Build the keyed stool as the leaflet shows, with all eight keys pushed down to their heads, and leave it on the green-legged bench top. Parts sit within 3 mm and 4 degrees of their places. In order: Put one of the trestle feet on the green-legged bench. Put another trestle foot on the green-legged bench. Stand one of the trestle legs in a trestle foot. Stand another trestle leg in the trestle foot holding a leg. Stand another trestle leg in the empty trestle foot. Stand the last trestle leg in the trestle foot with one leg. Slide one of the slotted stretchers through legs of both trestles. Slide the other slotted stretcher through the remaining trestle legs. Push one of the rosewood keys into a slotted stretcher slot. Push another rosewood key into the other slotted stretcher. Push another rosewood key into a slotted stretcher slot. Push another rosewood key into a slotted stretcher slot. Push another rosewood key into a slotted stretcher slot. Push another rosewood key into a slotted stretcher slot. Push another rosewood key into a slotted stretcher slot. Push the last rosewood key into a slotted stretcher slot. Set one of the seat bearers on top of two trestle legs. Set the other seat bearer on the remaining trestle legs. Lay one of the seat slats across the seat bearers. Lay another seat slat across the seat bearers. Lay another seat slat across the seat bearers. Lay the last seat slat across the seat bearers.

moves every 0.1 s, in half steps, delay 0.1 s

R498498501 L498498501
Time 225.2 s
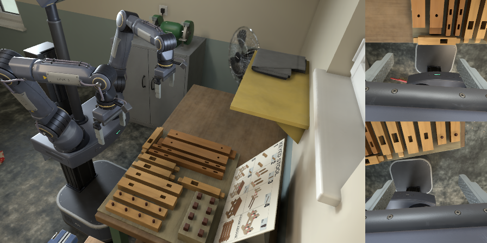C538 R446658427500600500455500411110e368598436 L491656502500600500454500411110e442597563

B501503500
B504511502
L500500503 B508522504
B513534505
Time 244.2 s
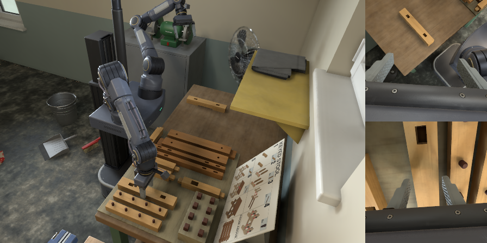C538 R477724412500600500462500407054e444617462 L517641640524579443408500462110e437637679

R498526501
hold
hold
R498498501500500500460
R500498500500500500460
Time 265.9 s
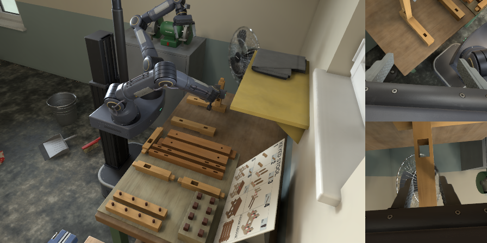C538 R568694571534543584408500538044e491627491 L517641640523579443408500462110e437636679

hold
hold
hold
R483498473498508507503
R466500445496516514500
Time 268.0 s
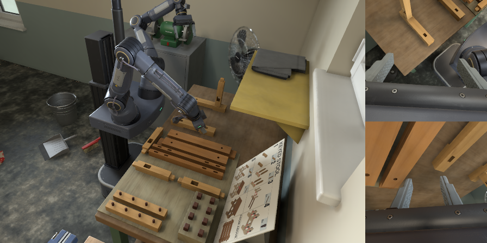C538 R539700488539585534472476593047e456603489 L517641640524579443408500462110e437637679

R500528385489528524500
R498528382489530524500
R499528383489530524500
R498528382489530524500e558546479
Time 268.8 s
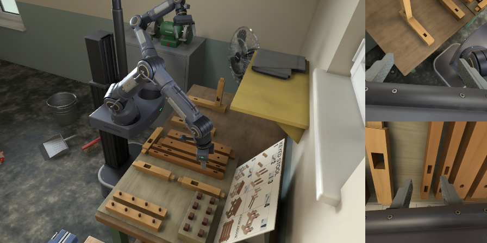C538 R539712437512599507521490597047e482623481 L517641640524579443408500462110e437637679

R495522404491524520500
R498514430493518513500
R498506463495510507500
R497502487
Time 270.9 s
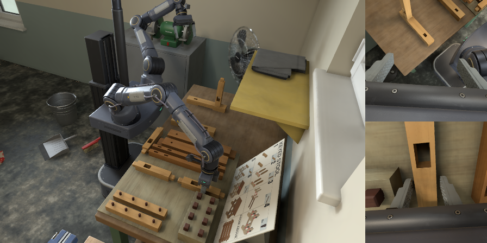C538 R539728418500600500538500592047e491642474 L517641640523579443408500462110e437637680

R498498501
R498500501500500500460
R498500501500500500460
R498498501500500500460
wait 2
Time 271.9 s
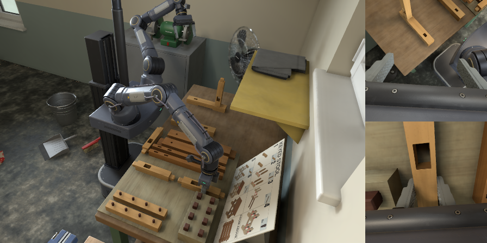C538 R539728419500600500538500592034e491642474 L517641640523579443408500462110e437637680

hold
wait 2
R497470500
R498440507500498497500
R499424537502490490500
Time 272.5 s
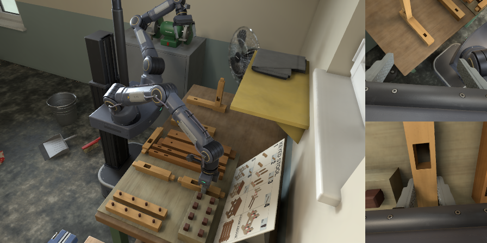C538 R539722419500600500538500593034e490639475 L517641640523579443408500462110e437637679

R496434572507482484500
R497448599509476480500
R497458612511472476500
R497466618513472474500
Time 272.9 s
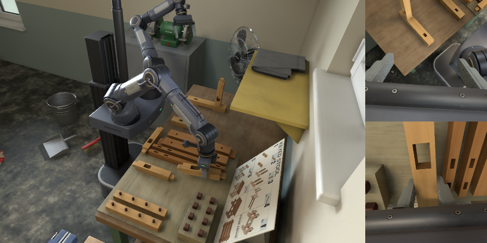C538 R539712437513599507522490597034e480621482 L517641640523579443408500462110e437637679

R496466616513472474500
R494466617511472476500
R494466615511472476500
R494466617512472473500
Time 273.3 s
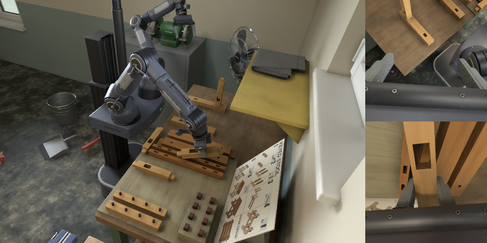C538 R538705461528594518500481598034e467609487 L517641640523579443408500462110e437636679

R496464616512472473500
R493464616513470474500
R494464617513470474500
R492464619513472474500
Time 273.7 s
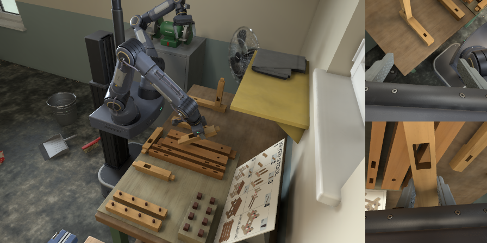C538 R538699482539587531479476595034e457604488 L517641640523579443408500462110e437636679

R493464616511472476500
R493468616510472474500
R492470619512470473500
R491474620513470474500
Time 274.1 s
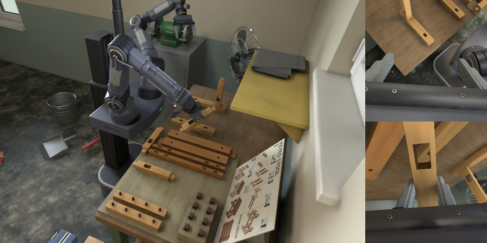C538 R536692509547575547453475585034e447601489 L517641640523579443408500462110e437636679

R490478618513472474500
R491484620513472474500
R491488620512472473500
R490492618512472473500
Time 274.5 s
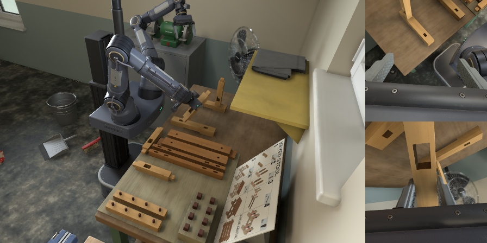C538 R535689531548563561436478573034e447601488 L517641640523579443408500462110e437636679

R488494620512470473500
R490494618511470476500
R489492621511472476500
R488494620513472474500
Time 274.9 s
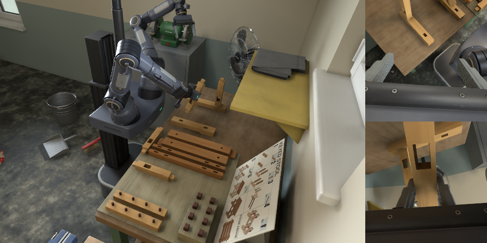C538 R533688555545550574419487557034e455604486 L517641640524579443408500462110e437636679

R487494615513472474500
R491494597511476478500
R492494576509482483500
R494496541
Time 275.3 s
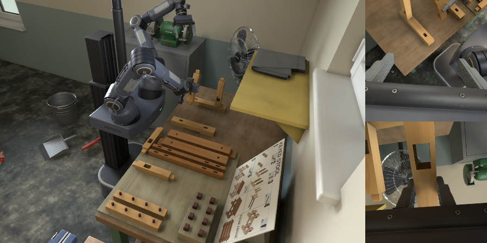C538 R531687579537536586408498540034e471612486 L517641640524579443408500462110e437636679

R497498515502496496500
hold
R499498498
R499498498502500499500
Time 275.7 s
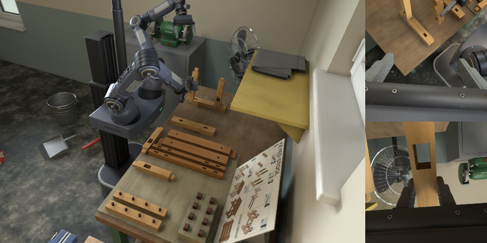C538 R531687581536535587408500538034e473613486 L517641640523579443408500462110e437637679

R503498507507500497500
R509500521516500495500
R516502533525500490500
R518502539530500486500
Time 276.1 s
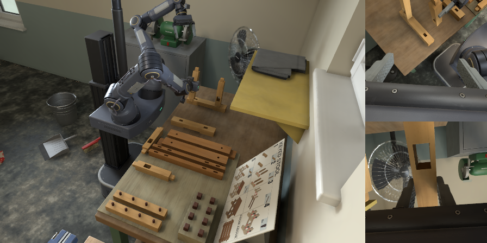C538 R533687585537525590407500538034e480618486 L517641640524579443408500462110e437637679

R520502541531500488500
R517504540530500489500
R512510528524500491500
R507516518515500493500
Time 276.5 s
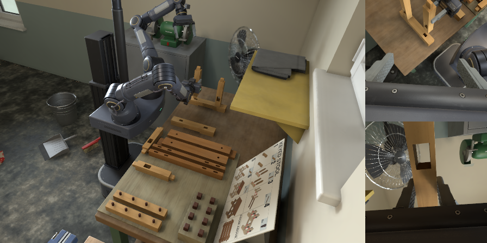C538 R536688593538505592407499538034e490628488 L517641640524579443408500462110e437636679

R502518506507500497500
R498520501
R497524500
R497526500
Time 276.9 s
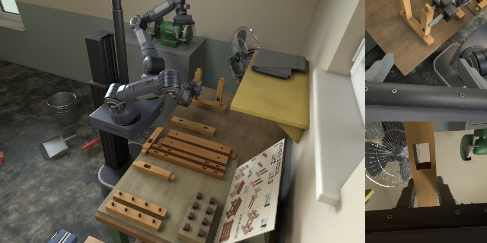C538 R537692594538500593407499538034e496635489 L517641640523579443408500462110e437636679

R497528500
R499528498
R499518498
R499506498
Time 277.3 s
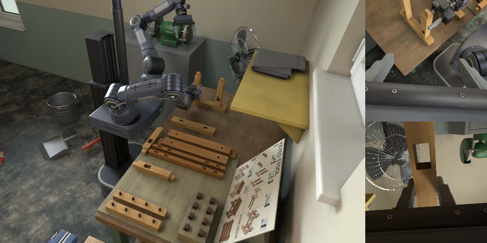C538 R537698595538500593407499538034e499640489 L517641640523579443408500462110e437636679

hold
hold
R499502498500500500510
hold
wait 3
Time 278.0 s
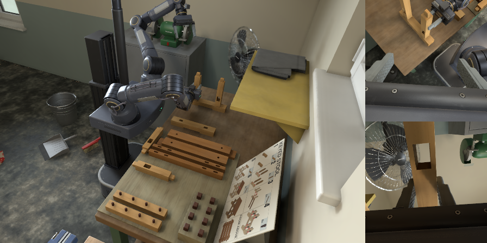C538 R537698594538500593407499538040e499641490 L517641640523579443408500462110e437637679

hold
R491498489
R486498473
R483498460
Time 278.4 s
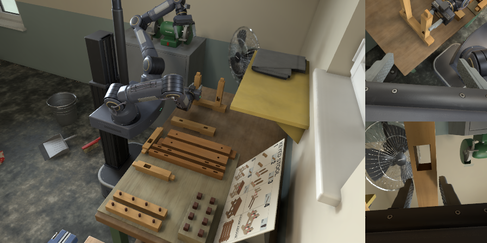C538 R537699593538500593407499538044e499640488 L517641640523579443408500462110e437636679

R482498458
R485498468
hold
hold
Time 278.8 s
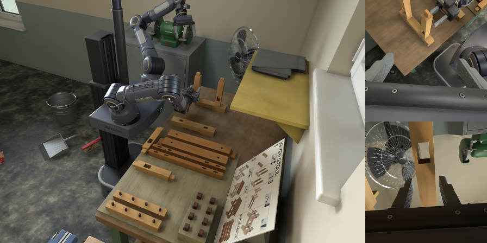C538 R534698586538500593407499538044e496639483 L517641640523579443408500462110e437636679

hold
R491496469498504507503
R484492436495508517500
R478490405493512523500
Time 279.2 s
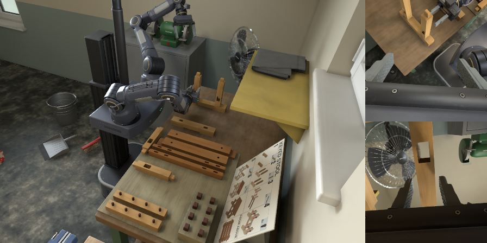C538 R534698585538501592408498538044e494638482 L517641640523579443408500462110e437637679

R475490392491512527500
R474490385491512530500
R474490385491512530500
R472490384493514529500
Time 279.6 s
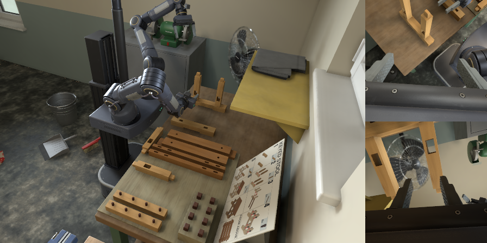C538 R528696561545516588414482548047e472622472 L517641640523579443408500462110e437637680

R470490383491514530500
R470490386492512532500
R467488385491512533500
R456486387491512533500
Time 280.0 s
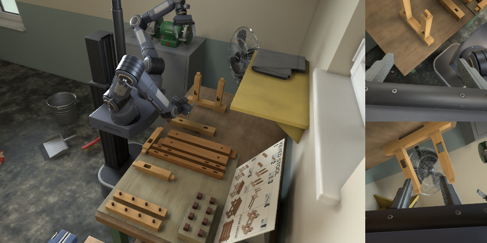C538 R523694540549529583423469556047e456613472 L517641640523579443408500462110e437637680

R446482394491512533500
R435478403492512535500
R428474409490510536500
R424478418489508537500
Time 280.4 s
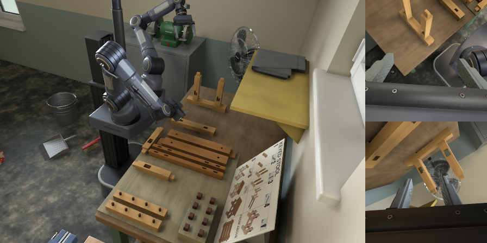C538 R513691518547545576438456565047e437603479 L517641640523579443408500462110e437636679

R430486423488508540500
R444496427487510538500
R455506428487510538500
R470518434484510538500
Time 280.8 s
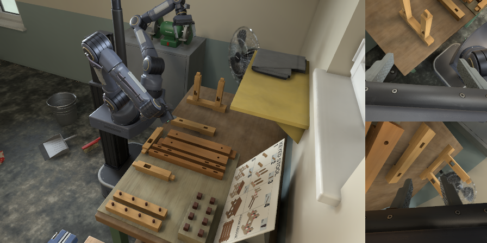C538 R498688501537564567458447574047e424599488 L517641640523579443408500462110e437636680

R482526435484510538500
R488528440484508538500
R489530442484508538500
R489530442483510537500
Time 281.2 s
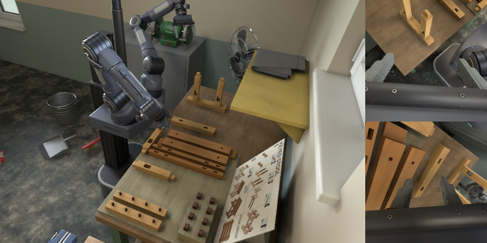C538 R494692489524577559475446580047e427600486 L517641640524579443408500462110e437637679

R489530442485510535500
R487528442483510537500
R488530440483510537500
R488526443485510535500
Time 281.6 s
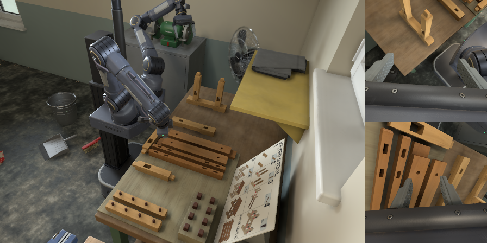C538 R492699477506587549495451587047e434602482 L517641640524579443408500462110e437637679

R488526443485510535500
R488526443483510537500
R487528442483510537500
R488526443483510537500
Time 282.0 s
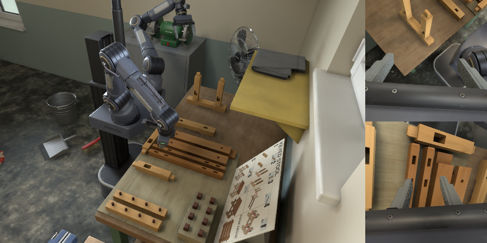C538 R489705464484591538515464592047e448607477 L517641640524579443408500462110e437637680

R486524444483508537500
R488524443483508537500
R485524443485510535500
R487524442483510537500
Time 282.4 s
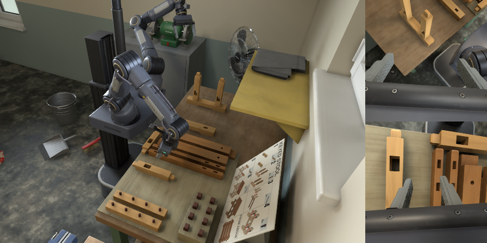C538 R487710452463588530528480594047e461614474 L517641640524579443408500462110e437637679

R488522446483510534500
R491518456487508528500e543542483
R491512466491506520500
R493506482494502512500
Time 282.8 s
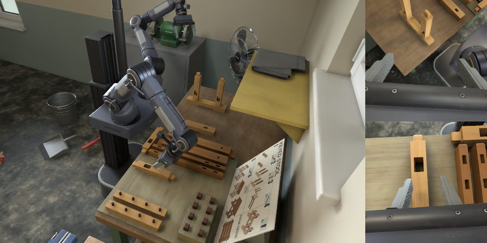C538 R485714443447581525537496593047e469620471 L517641640524579443408500462110e437637679

hold
hold
hold
hold
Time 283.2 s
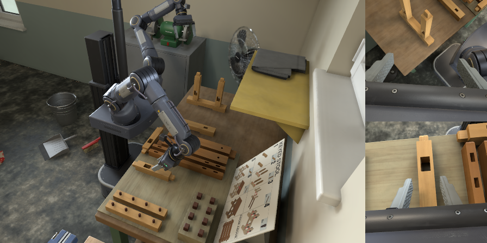C538 R484715441443579523538500593047e471623470 L517641640523579443408500462110e437637679

R502516499
R505530496
R503542498
R500540500499500498500
R498538501
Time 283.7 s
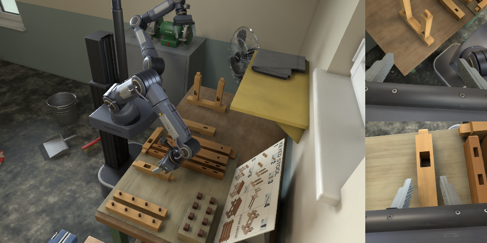C538 R485721440443579523538500593047e474627469 L517641640523579443408500462110e437637679

R498530501
R498520501
hold
R499500498
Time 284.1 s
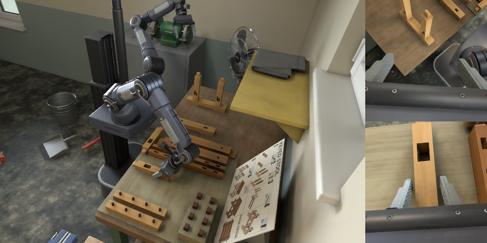C538 R485726441443579523538500593047e476629468 L517641640523579443408500462110e437637679

R499498498500500500460
R497498500500500500460
R498498501500500500460
hold
R500500500500500500466
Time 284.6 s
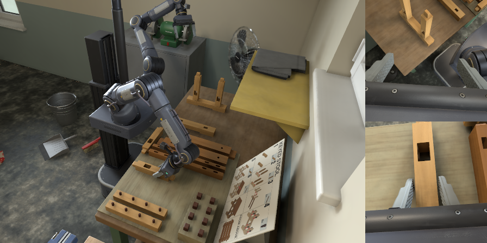C538 R485726440443579523538500593034e476629468 L517641640523579443408500462110e437637679

hold
hold
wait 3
R497470500
R500442503500500497500
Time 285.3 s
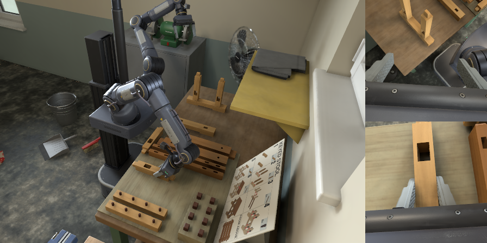C538 R485726440443579523538500593034e476629468 L517641640523579443408500462110e437637679

R512430518504492489500
R524438537509484483500
R534450549511478476500
R538464554512478473500
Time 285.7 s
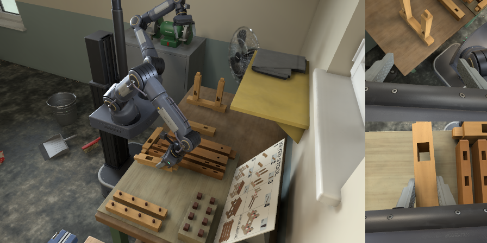C538 R489713445449583522531494595034e470621472 L517641640523579443408500462110e437637679

R539470556513476472500
R538472554513476472500
R541472554513476472500e462474510
R541472554513476472500
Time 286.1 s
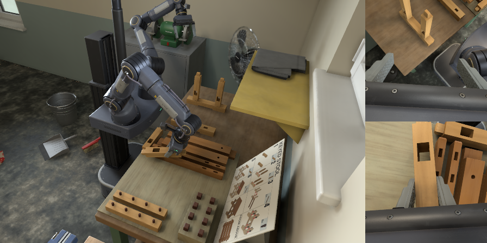C538 R497707456463590522511481598034e463613477 L517641640523579443408500462110e437637679

R539470556513476472500
R539470556513476472500
R541470557512476470500
R541470557512476470500
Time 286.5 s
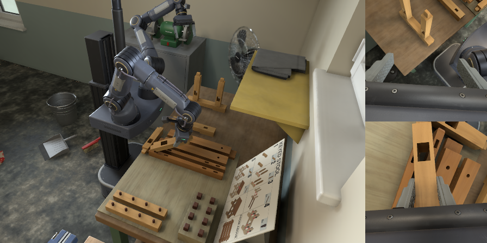C538 R507701469479595525487472595034e455608479 L517641640523579443408500462110e437637679

R539468558513476472500
R539468556513476472500
R541468557515476470500
R541470557512476470500
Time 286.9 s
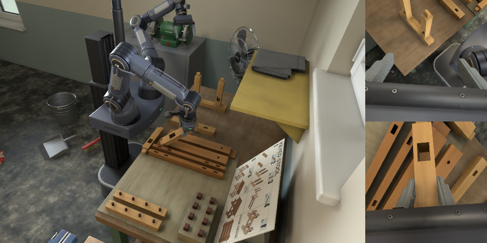C538 R515695481494595531465469588034e451605481 L517641640523579443408500462110e437637679

R538472557513476472500
R538472554513476472500
R537478550513476472500
R537482547512476470500
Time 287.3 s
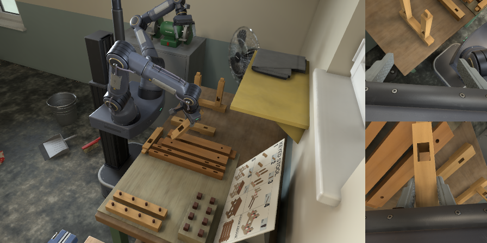C538 R524690492507592539444471577034e449604481 L517641640523579443408500462110e437637679

R535488541512476470500
R535490541515476470500
R535494541515476470500
R537494542513476472500
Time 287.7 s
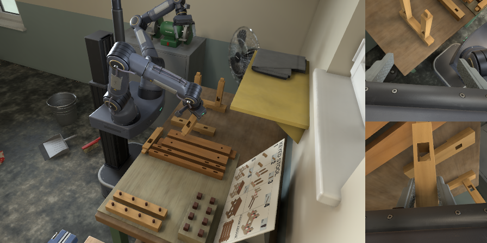C538 R530688500517586549428477566034e449605480 L517641640523579443408500462110e437637679

R539494546512476470500
R541494552512476470500
R543494560512476470500e528522478
R544494565513478472500
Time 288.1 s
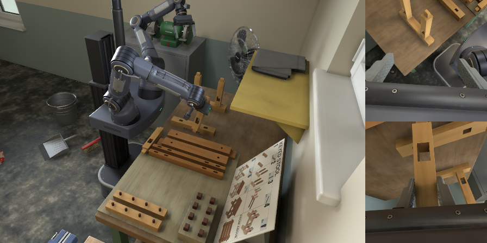C538 R540687512525576560413490548034e454609476 L517641640523579443408500462110e437637679

R541496557511480476500
R532496549509484480500
R517496527
R505496509502498496500
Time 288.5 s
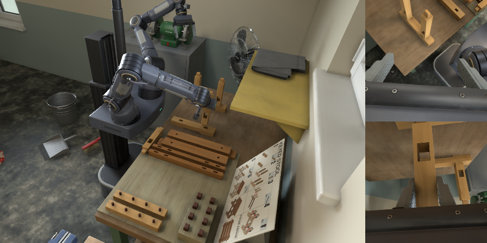C538 R547687521528568568408500538034e460613474 L517641640523579443408500462110e437636680

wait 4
R496498498
R496500498
hold
hold
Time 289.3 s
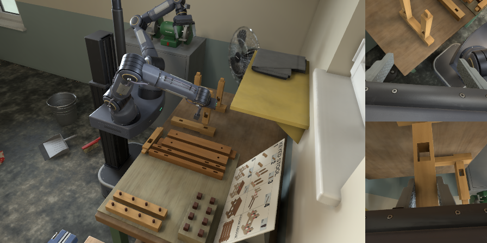C538 R547687521528568568408500538034e460613474 L517641640523579443408500462110e437636680

hold
R499500498506500498500
R502504499512500496500
R502512496513500494500
R502518496511500494500
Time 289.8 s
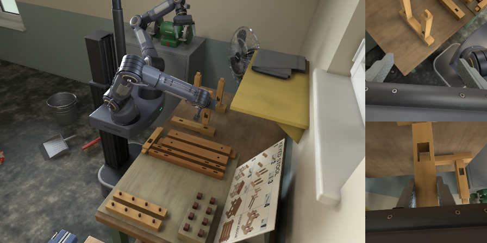C538 R547687521529565570408500538034e460614472 L517641640523579443408500462110e437636680

R500522497506500498500
R498522501
R498522501
R497526500
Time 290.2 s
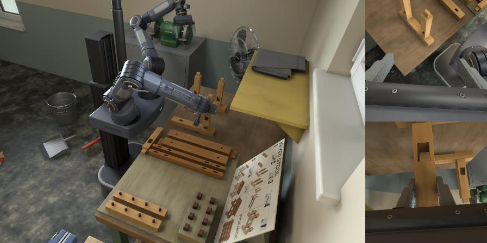C538 R548692521530561573408500538034e462618469 L517641640523579443408500462110e437636680

R499528498
R497526500
R497518500
hold
